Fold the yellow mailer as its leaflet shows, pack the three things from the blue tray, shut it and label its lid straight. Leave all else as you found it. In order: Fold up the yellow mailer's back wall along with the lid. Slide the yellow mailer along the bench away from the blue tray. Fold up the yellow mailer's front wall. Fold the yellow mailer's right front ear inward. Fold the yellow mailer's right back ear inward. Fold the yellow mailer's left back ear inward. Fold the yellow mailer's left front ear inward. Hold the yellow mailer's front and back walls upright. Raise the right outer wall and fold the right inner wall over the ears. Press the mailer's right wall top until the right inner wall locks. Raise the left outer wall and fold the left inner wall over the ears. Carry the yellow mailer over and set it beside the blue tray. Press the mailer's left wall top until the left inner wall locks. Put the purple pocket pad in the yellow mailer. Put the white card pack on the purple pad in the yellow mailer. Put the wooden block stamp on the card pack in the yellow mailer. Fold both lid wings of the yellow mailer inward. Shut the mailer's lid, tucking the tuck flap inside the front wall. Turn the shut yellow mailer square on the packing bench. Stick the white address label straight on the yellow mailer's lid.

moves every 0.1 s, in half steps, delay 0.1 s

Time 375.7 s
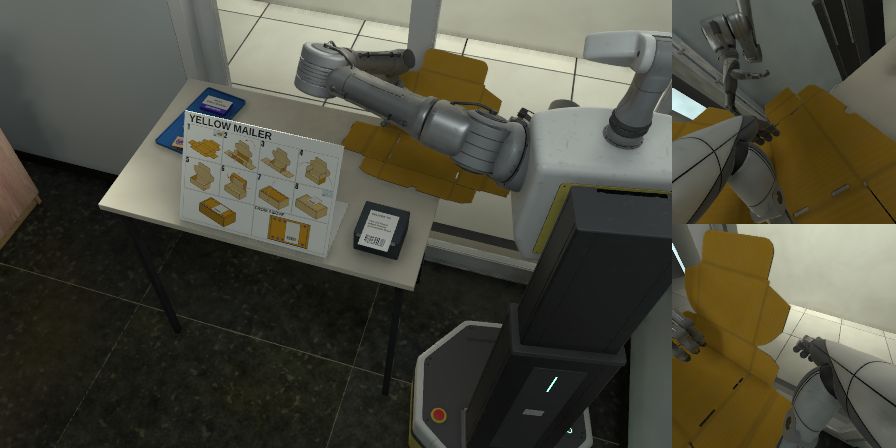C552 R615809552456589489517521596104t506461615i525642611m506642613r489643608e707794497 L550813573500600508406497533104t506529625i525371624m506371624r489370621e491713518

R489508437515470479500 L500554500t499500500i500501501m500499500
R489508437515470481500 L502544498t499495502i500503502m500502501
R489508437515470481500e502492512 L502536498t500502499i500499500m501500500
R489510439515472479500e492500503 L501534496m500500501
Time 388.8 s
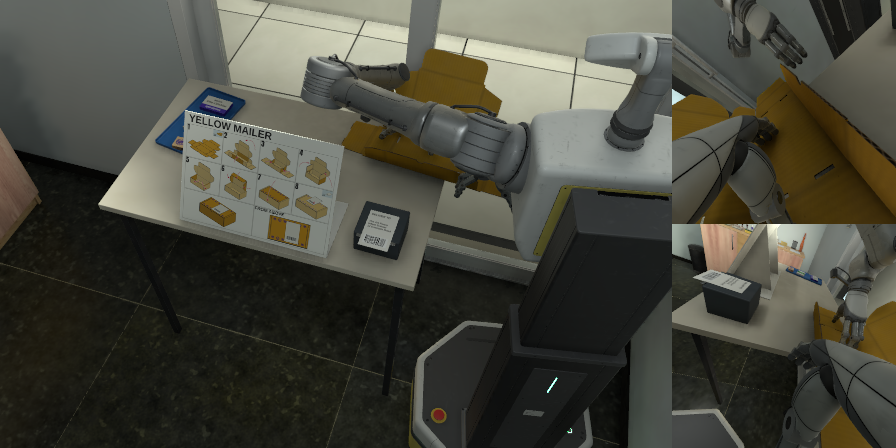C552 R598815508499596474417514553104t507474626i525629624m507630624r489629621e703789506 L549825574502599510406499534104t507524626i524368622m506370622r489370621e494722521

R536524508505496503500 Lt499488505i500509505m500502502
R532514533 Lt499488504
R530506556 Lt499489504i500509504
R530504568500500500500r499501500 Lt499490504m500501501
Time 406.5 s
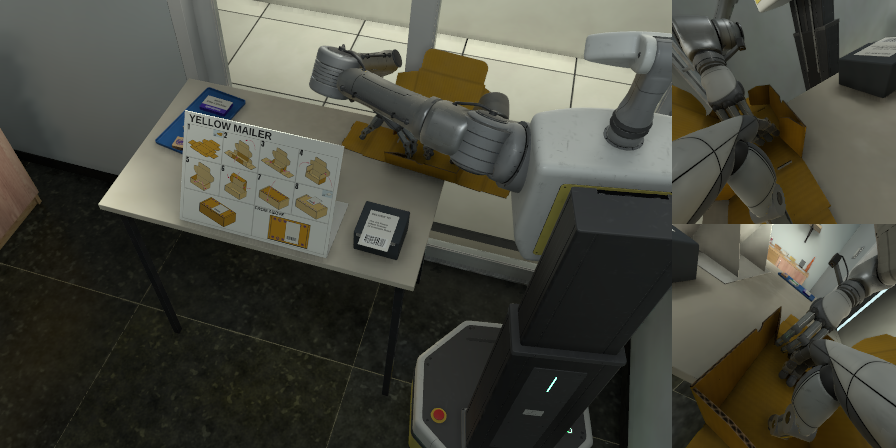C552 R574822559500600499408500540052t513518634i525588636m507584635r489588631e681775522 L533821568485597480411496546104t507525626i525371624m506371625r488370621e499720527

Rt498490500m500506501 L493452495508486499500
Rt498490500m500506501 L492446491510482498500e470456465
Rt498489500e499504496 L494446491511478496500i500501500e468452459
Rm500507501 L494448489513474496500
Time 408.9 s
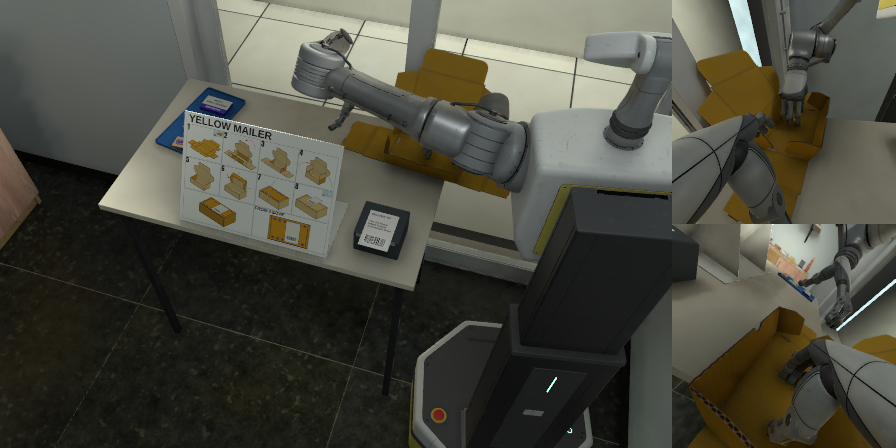C552 R574822559500600500408500540059t512512634i525588635m507588635r489588631e681775522 L516804570510589455405495470104t506539615i525358612m506357612r488357608e490710516

L495512515475472496500e516552522
L511516518473474495500e517566517
Rt500500501 L521520519472474493500e522568521
Rt500501500 L526522520474474492500e526560520
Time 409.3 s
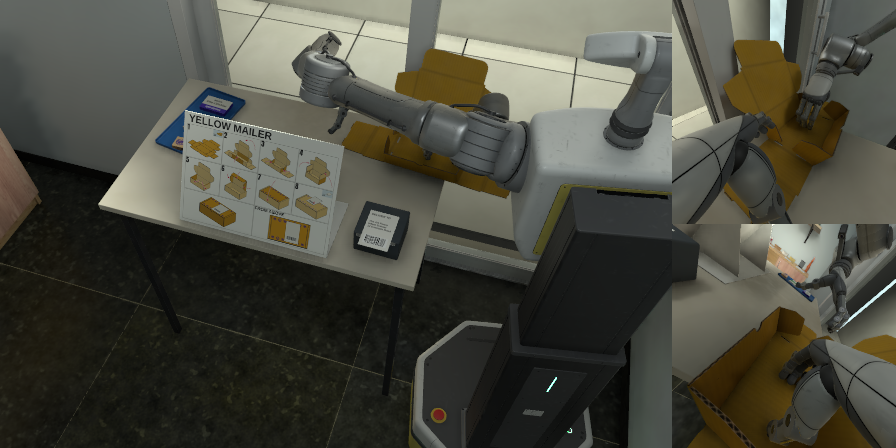C552 R574822559500600500408500540059t512512634i525588635m507588635r489588631e681775522 L517806574523578442412491452104t506539615i525358612m506357612r488357608e493720520

L528520520474474492500e525562518
L527520518474474492500e525564516
Rm499502502 L527520516474474492500e527556518
Rt500501500 L525520516474476492500e534550519
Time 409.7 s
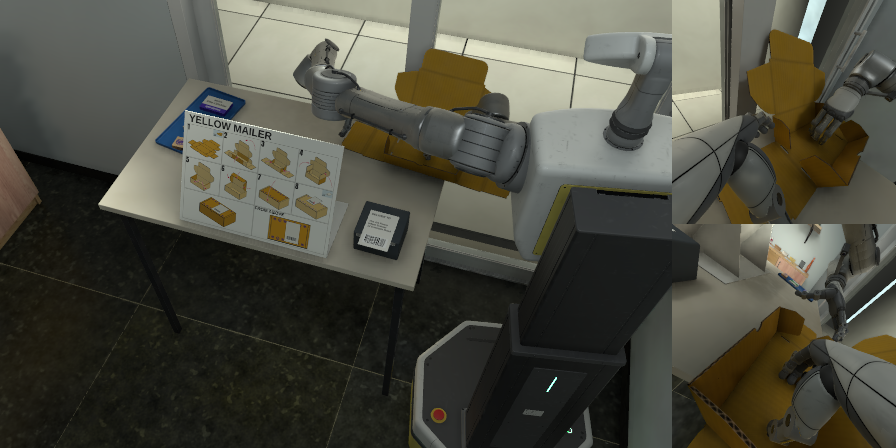C552 R574822559499600500408499540059t512513634i525588635m506589635r489588631e681776522 L523810578540564434423485438104t506539615i525358612m506357612r488357608e498733523

L529518515479478494500e526542510
Rt500502500 L542512511485476496500e498526486
Ri500499500 L554504507490476502500e476506470
Rt500503501 L558500494494480503500e467490463
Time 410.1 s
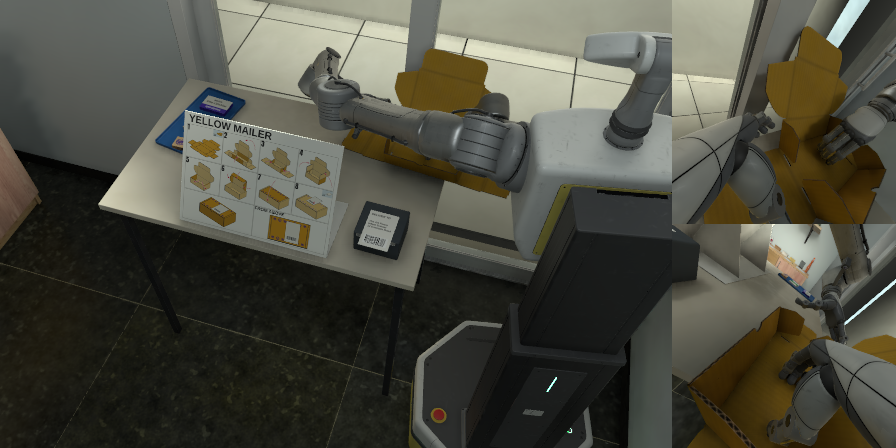C552 R574822559499600500408499540059t512512634i525587635m506588635r489588631e681776522 L531813581554552434434478428104t506539615i525358612m506357612r488357608e501741524

L554498485497482505500
L541496477497484505500
Rt500503500m500501502 L523494470496484503500
L510492464494482503500e464480454
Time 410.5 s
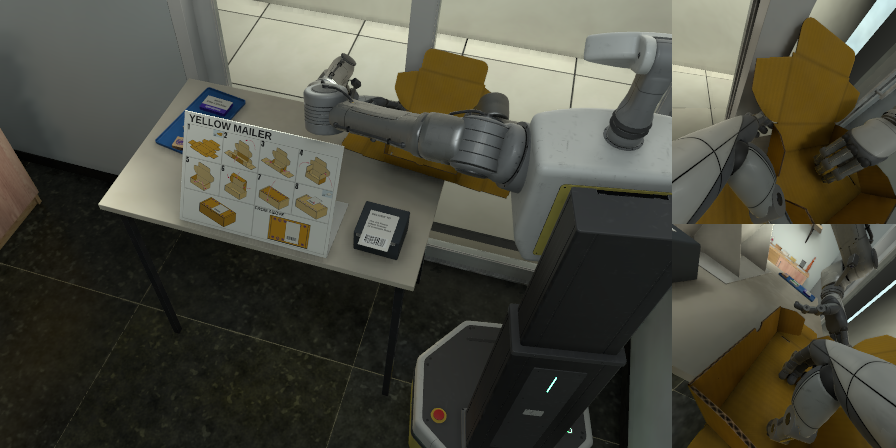C552 R574822559500600500408500539059t512513634i525587635m506589635r489588631e681775522 L541813578561551439444473421104t506539615i524358612m506357612r488357608e493737516

L503492461492480503500e464482447
Rt501504500 L502494465494480503500
L505496473498478500500
Rm500500502 L511502480500476500500
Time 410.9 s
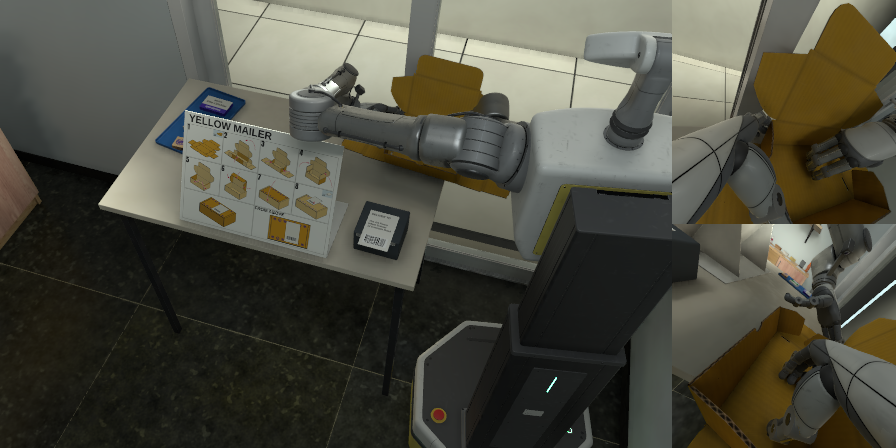C552 R574822559500600500408500540059t512513634i525587635m506589635r489588631e681775522 L542811571568551447457469415104t506539615i525357611m506357612r488357608e486732506

L514504485502474500500
L512506490504480497500m500502501e487502470
L507506495506488497500i499501501m500502502e491514473
Rt501505500 L504508497508496499500e497524482
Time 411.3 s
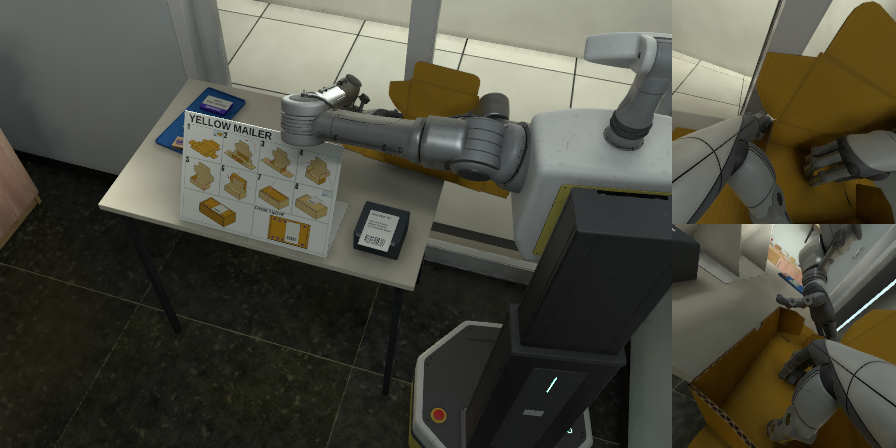C552 R574822559500600500408500540059t512513634i525587635m507589635r489588631e681775522 L545812569576551461472472408104t506539615i525357612m507356611r488357608e481730497

L502508500510500498500m500502502e500524486
L505506505i500501500e504524497
Rt501505499i499500500m500499501 L508502513502500498500m500502501e507522507
L512500522502500498500
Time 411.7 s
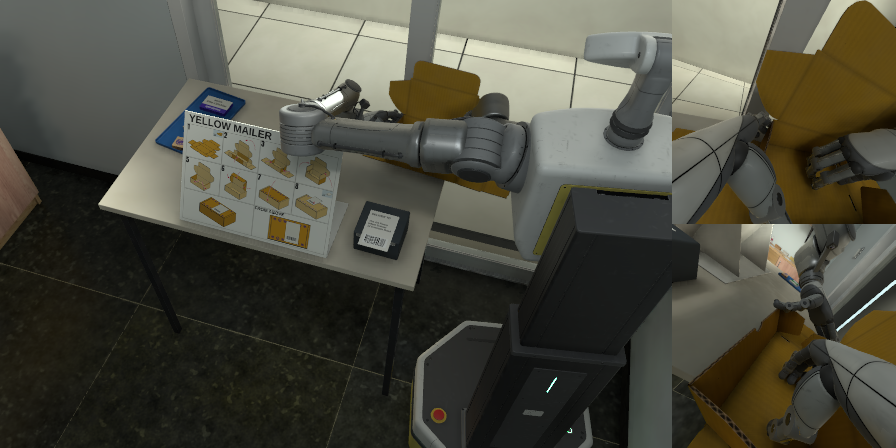C552 R574822559500600500408500540059t512513634i525587635m507589635r489588631e681775522 L546814569577552463472476407104t506539615i525358612m506357613r488357608e481733495

L513502526m500500499
Rt501505500m500498502 L509504517i500499500m500499499
Rt501505500
L500506502504500499500
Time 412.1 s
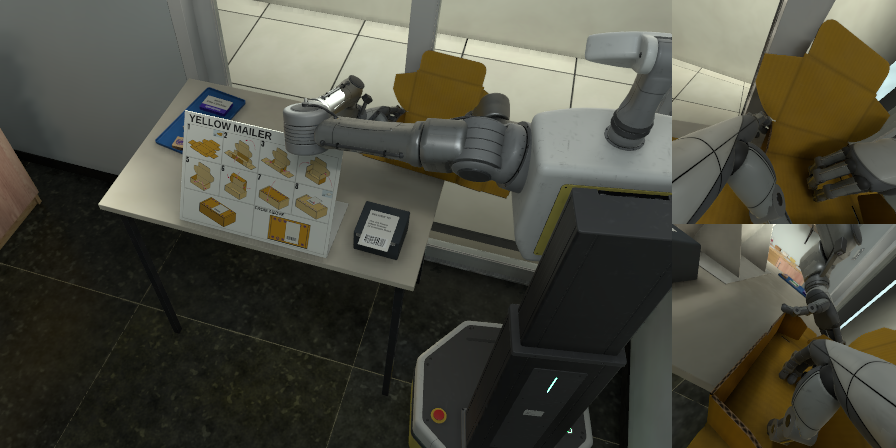C552 R574822559499600500408499539059t513514633i525588635m506589635r489588631e681775522 L547813573577552463472475407104t506540614i525358612m506358612r488357608e483735498

hold
L502504500m500504507
Rt501506501m500497502
Lm500504507
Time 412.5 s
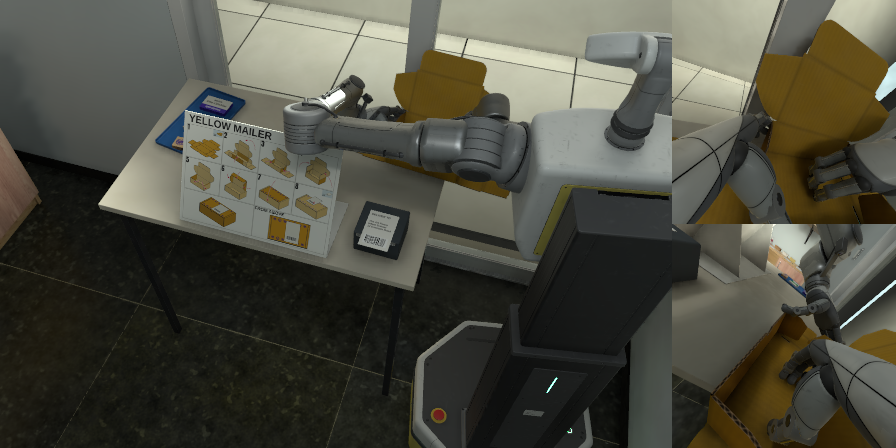C552 R574822559499600500408499539059t513514634i525588635m506589635r489588631e681775522 L547813573577552463472475407104t506540614i525357612m506359616r488357608e483735498

Lm500505507
Lm500505506
Ri501500500 Lm500505506
Rm500496501 Lm500507506
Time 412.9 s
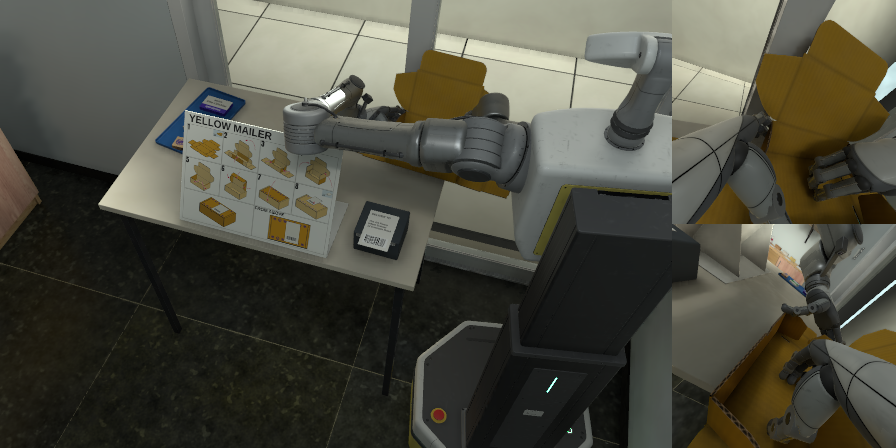C552 R574822559500600500408500540058t513514634i524587635m506589636r489588631e681775522 L547813573577552463472475407104t506540614i525357612m506365625r488357608e483735498

Lm500507506
Lm500507506
Rt501506499 Lm500509506
Lm500510505
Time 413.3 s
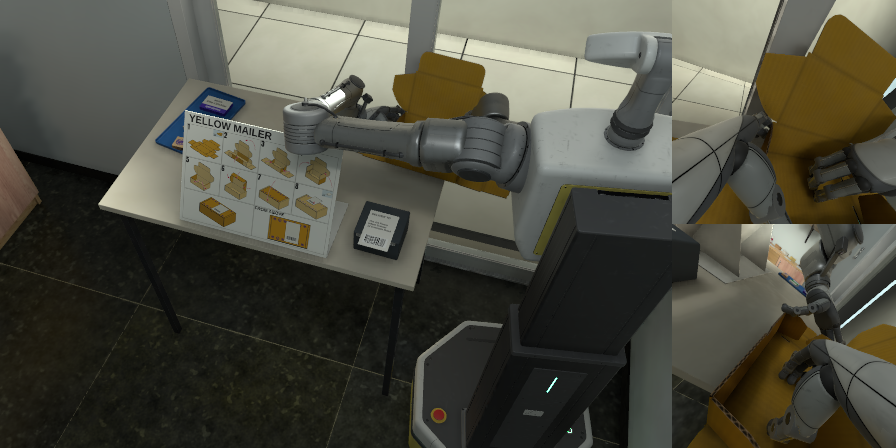C552 R574822559500600500408500540058t513514634i525587635m506589635r489588631e681775522 L547813573577552463472475407104t506540614i525357612m506370631r488357608e483735498

Lm501508503
Rm500496501 Lm501503501
hold
R500500500500500500500i499501500m500495501
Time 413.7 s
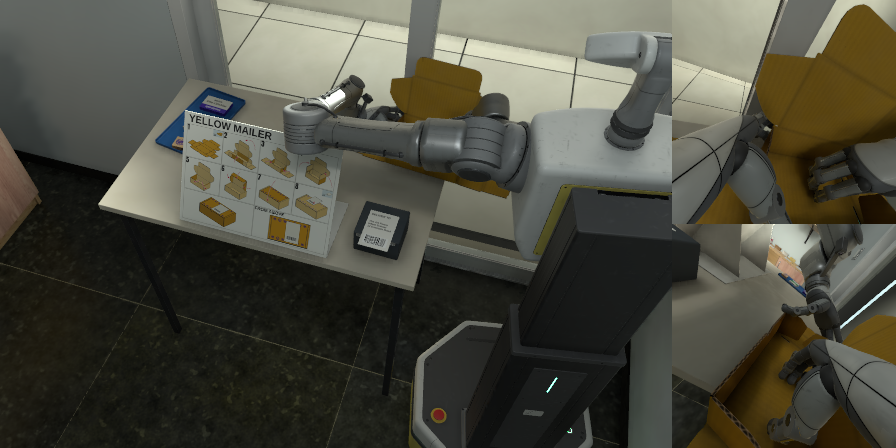C552 R574822559500600500408499540058t513514634i525587635m507589635r489588631e681775522 L547813573577552463472475407104t506540614i525357612m507374633r488357608e483735498

hold
Rt500500501 Lt500499501
Rt499496501m499500500 Lm500504502
Rt499495500i501500500m499501500 Lm500506502
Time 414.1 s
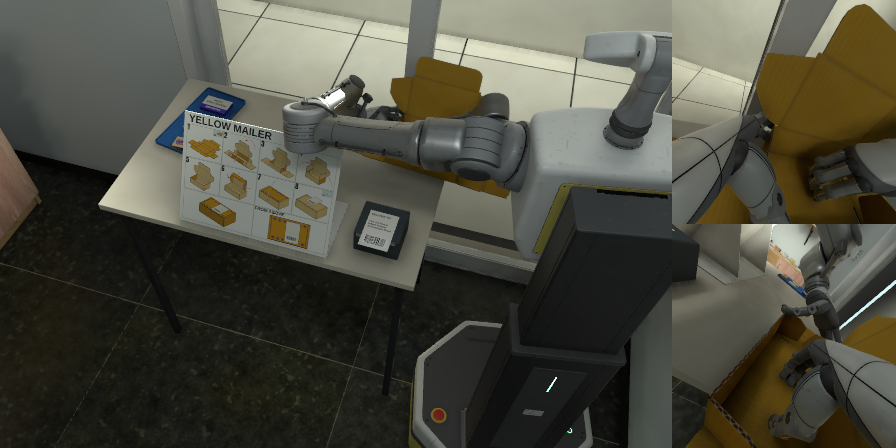C552 R574822559499600501408499539051t513519634i524588635m507585636r489588631e681775522 L547813574577552463472474407104t506540614i525357612m507375634r488357608e483734498

R502498498500500500500t499494500 Lm500506503
Rt499494500m500502500
Rt500498500 Lm500504502
Rm501502499
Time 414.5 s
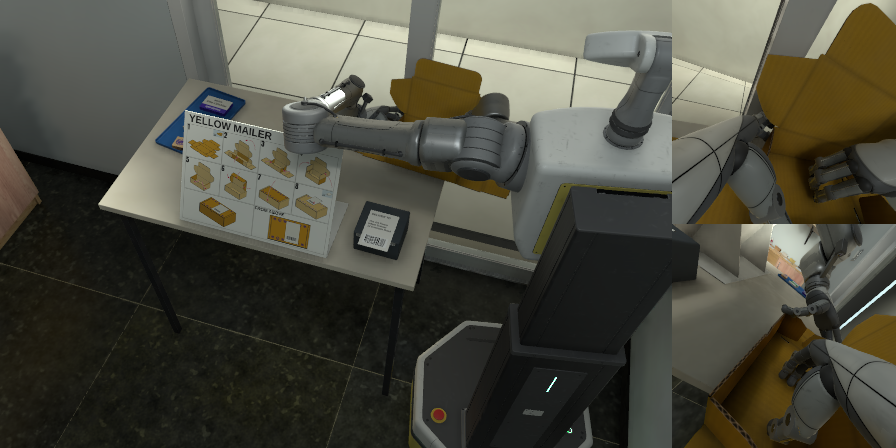C552 R574822559499600501408499539058t512513634i525588635m506587636r489588631e681775522 L547813574577552463473475407104t506540614i525357612m508376635r488357608e483734498

Rt500499500i500501500m501503499r500502500
Rt499496500i500505500m500506500r500505500 L504504499
R502496500t499493500i500508500m500508500r500508500
R504486499497502496500t498491500i500510500m500510500r500510500 L504506501
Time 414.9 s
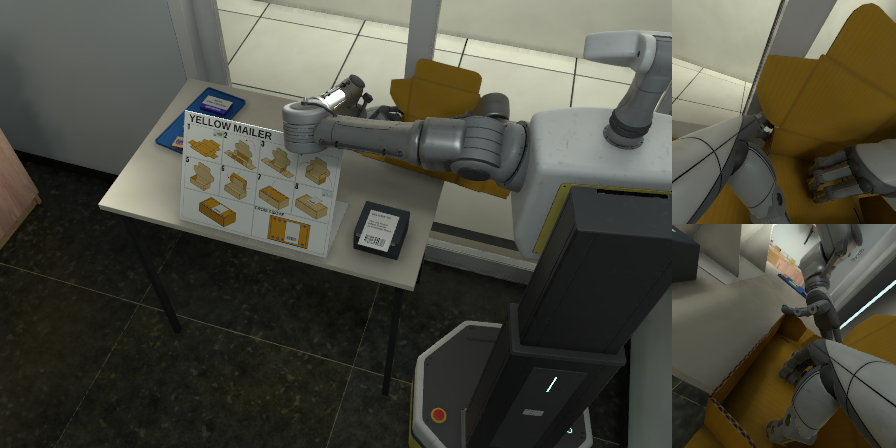C552 R574822559499600501408499539064t512511634i525591635m507591635r489592631e681775522 L547813574577552463472475407104t506540614i525357612m507377636r488357608e483734498

R508470499497502494500t498490500i500510500m500510500r500511500
R504438497t498489500i500510500m500511500r500511500 Lm500503501
R500414500t498489499i499510500m500511500r500510500 Lm500505502
R500416500t498490498i499508499m500511499r500510499 Lm500506502
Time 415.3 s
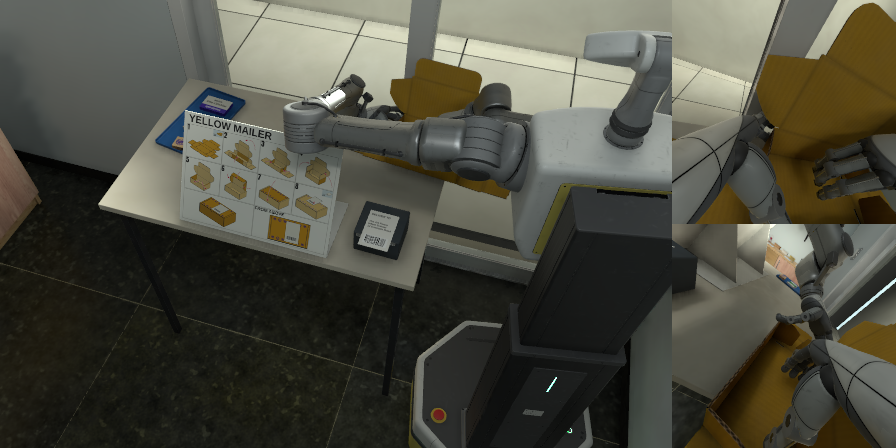C552 R575810559501600499408501540095t510495634i525607636m507607635r489607632e681770526 L548813574577552463472474407104t506540614i525357612m507379636r488357608e483735498

R503436495t499490497i500510497m500510498r500510497 Lm500506502
R516462485t499489495i500511495m500510496r500511495 Lm500505502
R530480474t499488494i500512494m500510494r500510494
R553492456t499489495i500511493m500511493r500509494
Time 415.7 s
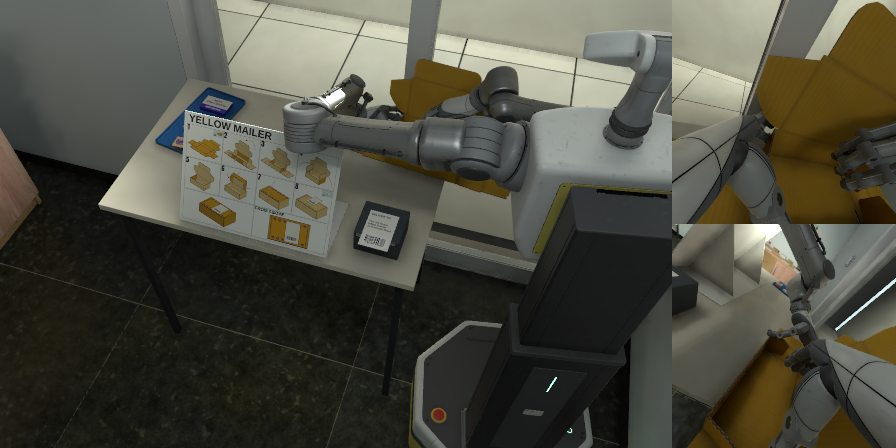C552 R577800557501600500408501540104t508484630i525618632m507619632r489619628e683767528 L548813574577552463473474407104t506540614i525357612m508380637r488357608e483735498

R571498441t499490496i500509493m500509493r500509494
R578500434t499494498i500505496
R579502431m500502498
R576504432498500500500
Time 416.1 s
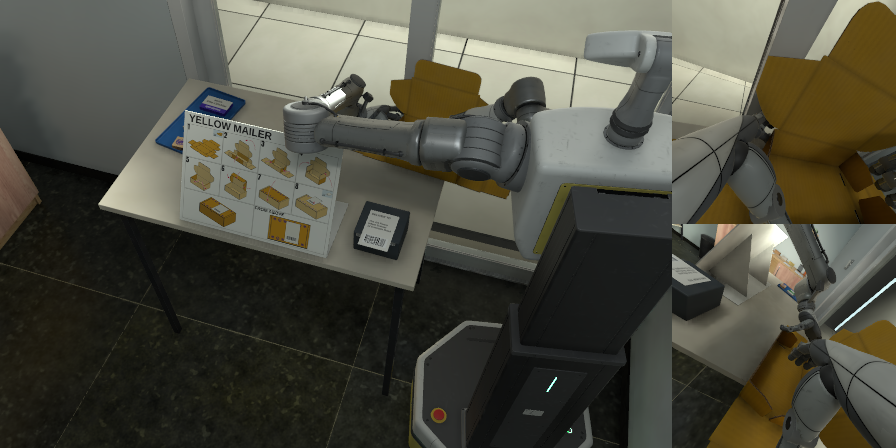C552 R591800545501600500409501540104t507473625i525628624m507629624r488629621e696772524 L548813574577552463473474407104t506540614i525357612m508380637r488357608e483735498

R568510433498500502500
R553524434501504506500
R539538432506508509500
R528552426506510513500
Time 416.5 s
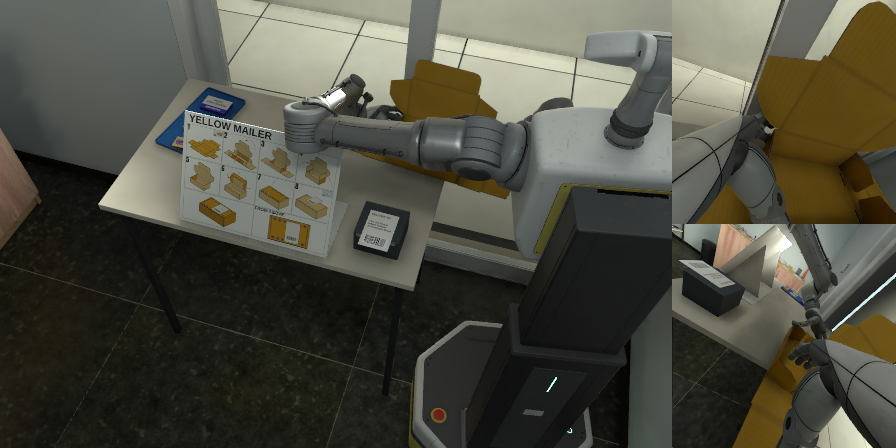C552 R604803531497600501409496542104t507472625i525629624m507629624r489630621e711780514 L548813574577552463472474407104t506540614i525357612m508380638r488357608e483735498

R522562419509512519500
R522568415512514520500
R520566417512512520500e541558353
R516556430509510517500e535538372
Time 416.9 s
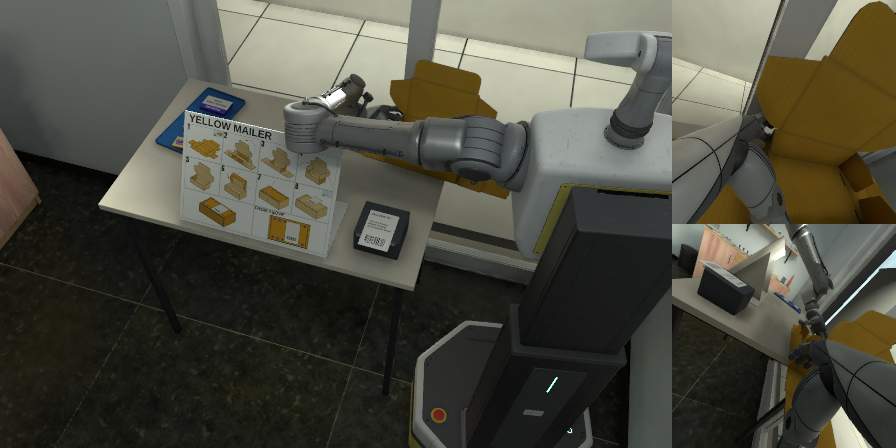C552 R609816514484598510416481550104t507472625i525629624m507629624r489630621e720795488 L548813574577552463472474407104t506540614i525357612m508380638r488357608e483735498

R513544445506508511500
R507526470503504506500
R504510489
hold
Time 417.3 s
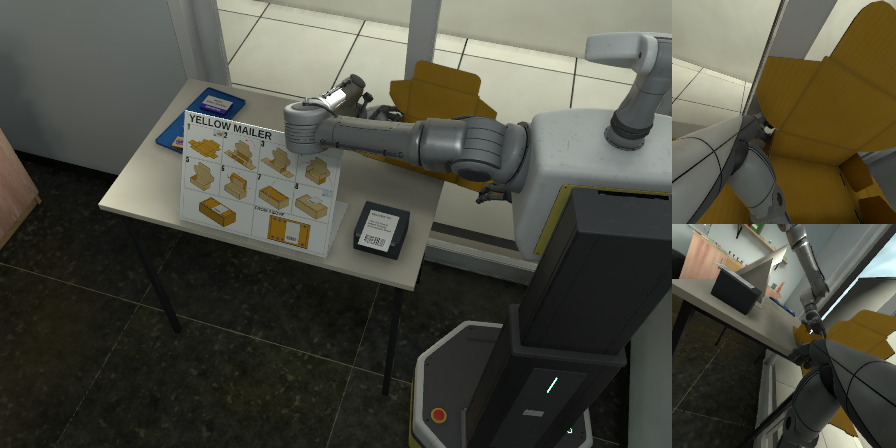C552 R611824505477596515420473553104t507472625i525629624m507629624r489630621e725801466 L548813574577552463472474407104t506540614i525357612m508380638r488357608e483735498

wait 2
R500500498
Lm498497497
Lm497493495
Lm497493495
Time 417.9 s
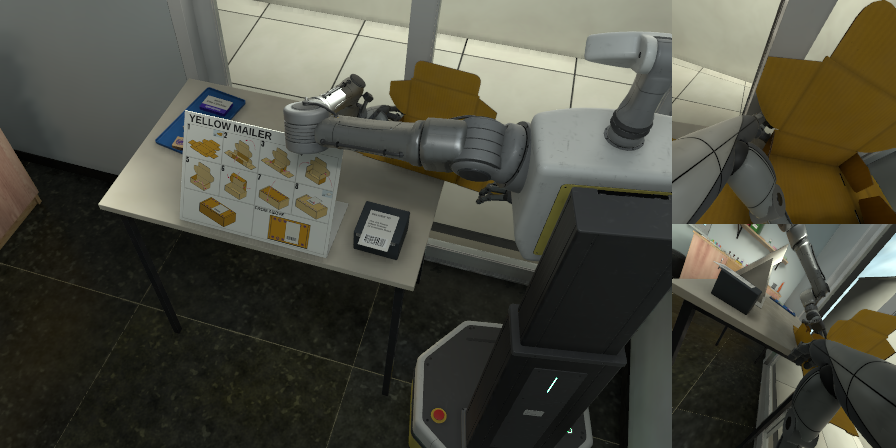C552 R611824505477596514420473553104t507472625i525629624m507629624r489630621e726801466 L548813574577552463472474407104t506540614i525357612m507380637r488357608e483735499

Lm499500498
Lm501509501
Lm502517503
L502504498m503517503
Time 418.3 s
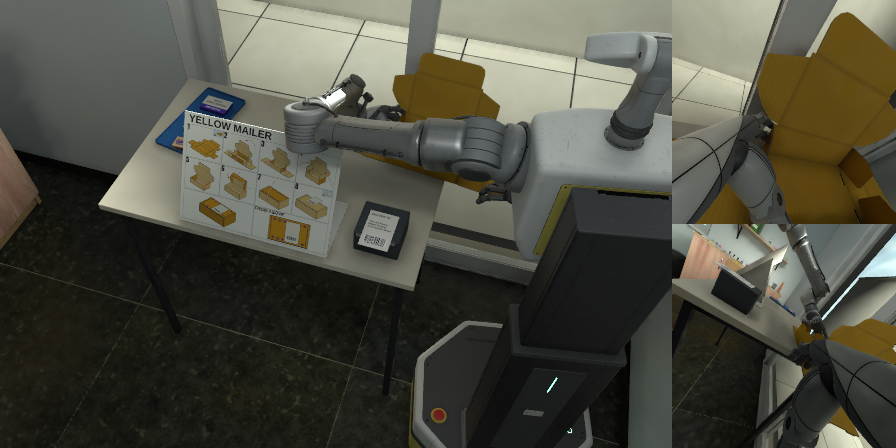C552 R611824505477596514420473553104t507472625i525629624m507629624r489630621e726801466 L548813574577552462472474407104t506540614i525357612m505376632r488357608e483735499

Lm503517502
Lm502516502
Lm499513503
Lm496510503
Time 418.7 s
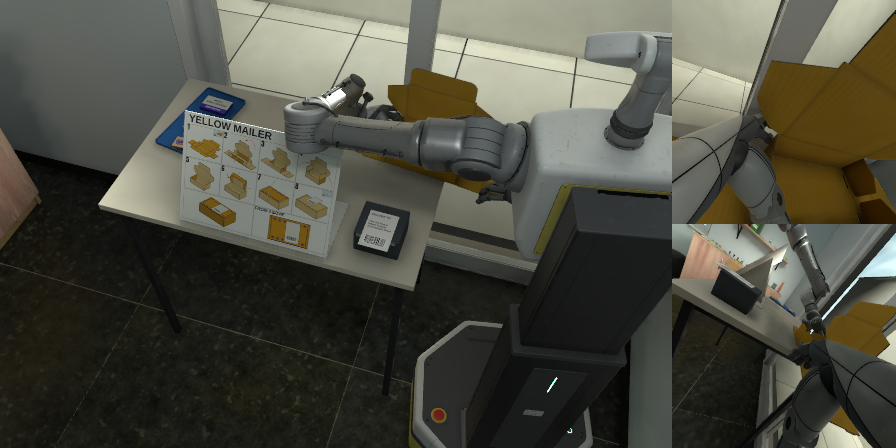C552 R611824505477596514420473553104t507472625i525629624m507629624r489630621e726801466 L548813575577552463472475407104t506540614i525357612m509388635r488357608e483735499

hold
hold
R496526499506502509500i500499500r500499501
R492556499511504516500t501505501i500496503m500497503r500496503
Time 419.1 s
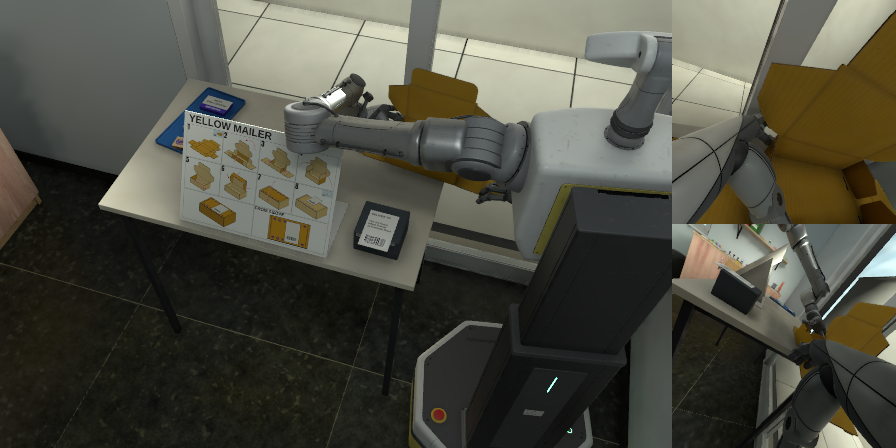C552 R611824505477596514420473553104t507472625i525629624m507629624r489630621e726801466 L548813575577552463472475407104t506540614i525357612m507388636r488357608e483735499

R491580497516506522500t501508503i500493506m500493506r500492505
R491588497518504523500t501510504i500490507m500490507r500490507
R496572499516502520500t501510506i500489507m500489507r500489507
R502544510511502514500t501509504i500489505m500489505r500489505
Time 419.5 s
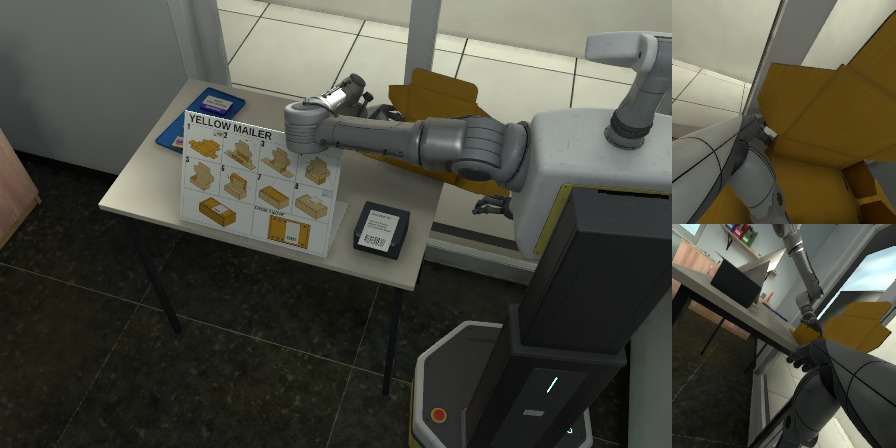C552 R608840506463589526427455551104t508481629i525620631m507621631r489621627e722805441 L548813575577552463472475407104t506540614i525357612m507388636r488357608e483735499

R514520534506502509500t500503501i500489503m500489503r500489503
R524502557t500503501i500488501m500489501r500490501
R531496574503500504500t501505502i500493499m500490500r500490500
R531494576t501508502i500495498m500490500r500490500
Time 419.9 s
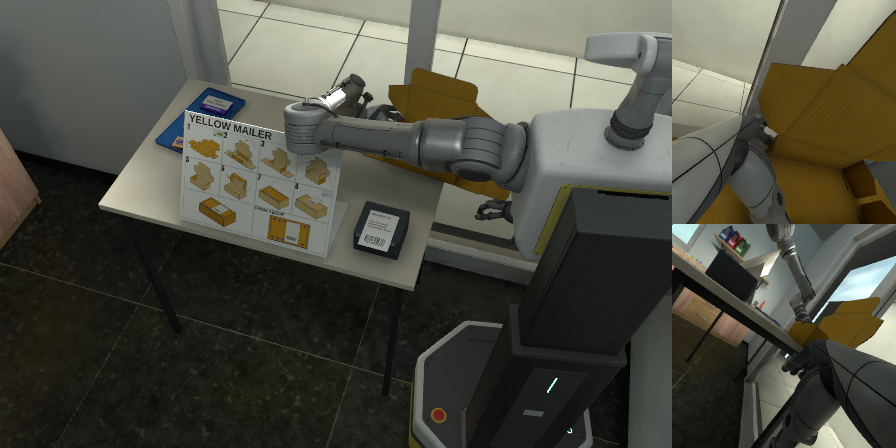C552 R610844515458586530430448550100t509488632i524603637m507606635r489606631e723804445 L548813575577552463472475407104t506540614i525357612m506387636r488357608e483735499

R524484559502500502500t502510501i500495499m500490500r499490500
R513468540t501508500i500492500m500489500r499490500 Lm501497498
R507442531t501508500i500490500m500489500r498491500e529480562 Lm501496498
R505418530t501509500i500490500m500489500r499491500e538470581 Lm500497497
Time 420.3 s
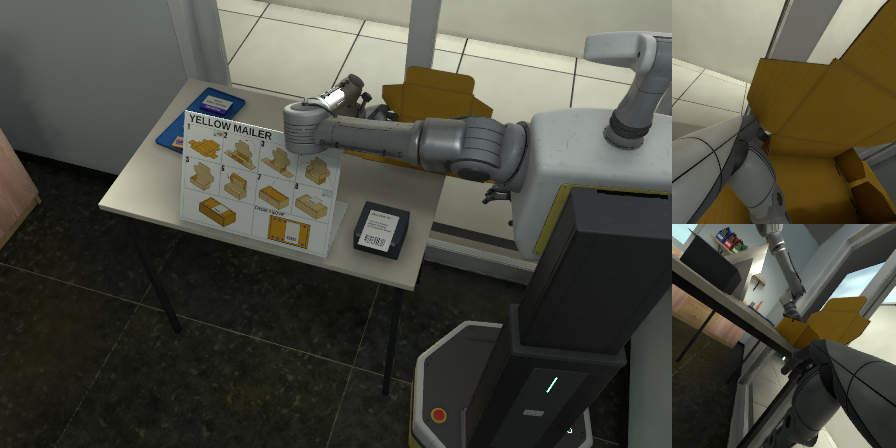C552 R614840526457585531431447548080t510499634i524596635m507594635r490593631e727803452 L547813575578552464474475407104t506540614i525357612m507385635r488357608e483735498

R500406536500494502500t502510500i500490500m500495500r499495500 Lm499502499
R491408542501488504500t502511500i500495500m500495500r499496500 Lm498508502
R475414545503484508500t502511500i500495500 Lm497512504
R457424542506484511500t500502500i500499500m500499500
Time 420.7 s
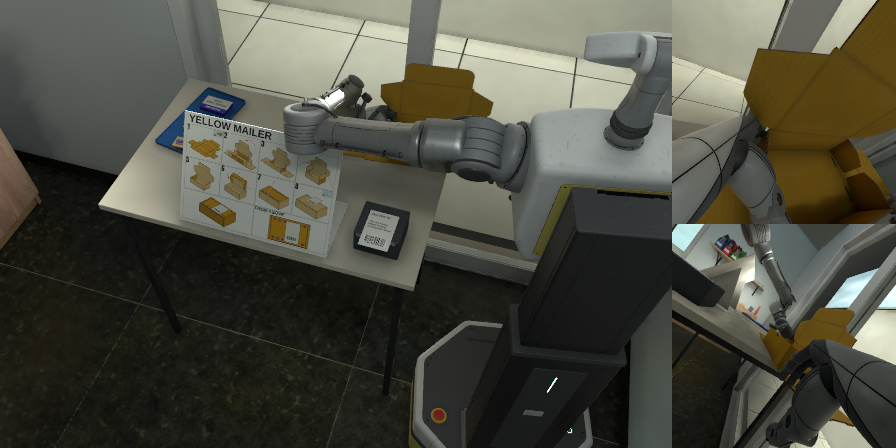C552 R613820535453583529429445544055t512512634i524584635m507584635r489583631e734793478 L547813575578551463473474407104t506540614i524357612m507381633r488357608e483735498

R442438539509488515500t500510499i500493499m500497499
R435450536509494517500t500501500i500499500m500499500 Lm500506502
R432464532509498517500t501504500 Lm500509502
R434476532507500515500t500508499i500497500m500498500 Lm499512503
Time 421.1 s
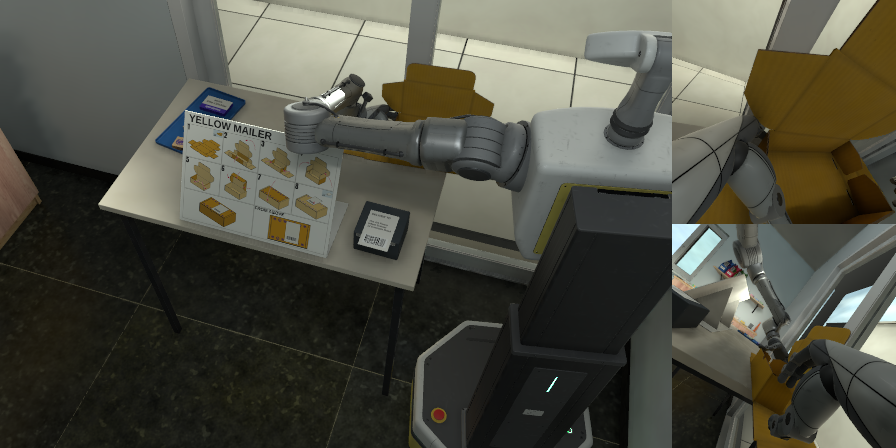C552 R602809543444577530432437536045t514519633i524579635m507581635r489582631e727792486 L548813575577551463472475407104t506540614i524357612m507382634r488357608e483735498

R440488529504500510500t500500501i500501500m500500501 Lm498515503
R452494525t500499500m500501500 Lm497517502
R470498513499500494500 Lm496517502
R487500504494500487500t500499500
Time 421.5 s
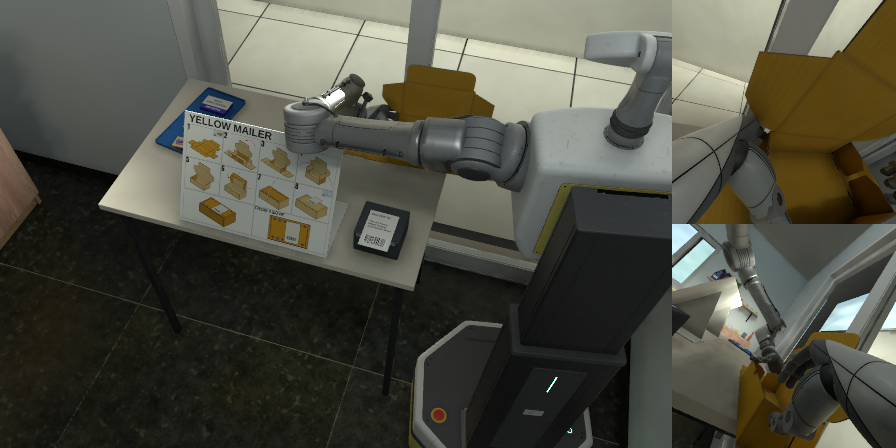C552 R588805550439573531436431534045t514520634i524581635m507582635r489582631e713795492 L548813575577552463472475407104t506540614i525357612m507384635r488357608e483735498

R494500501490500479500
R492500501487500472500e502434593
R492500501485500470500e495422600
R492500501485498470500e486420594
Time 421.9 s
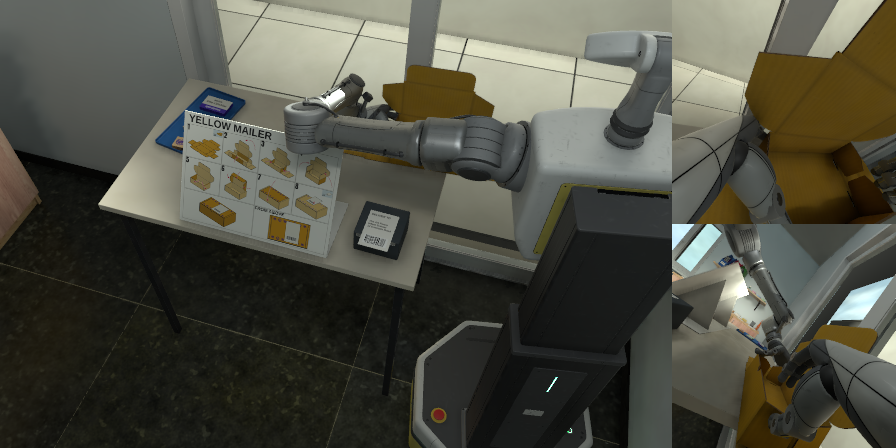C552 R586806550450582526427443538046t514520634i524582635m507582635r489582631e713788504 L548813575577552463472475407104t506540614i525357612m506384635r488357608e483735498

R492502499484498468500
R492502499485500470500
R494500499488500476500
R498500498491500481500
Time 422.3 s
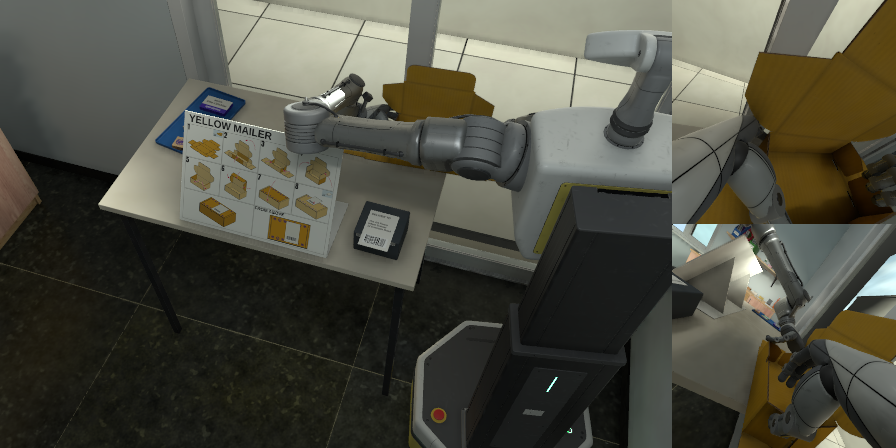C552 R585808550469594516416466543046t514520634i524582635m507582635r489582631e709772521 L548813575577552463472475407104t506540614i525357612m506384635r488357608e483735498

R500500498494500489500
R500498498
hold
hold
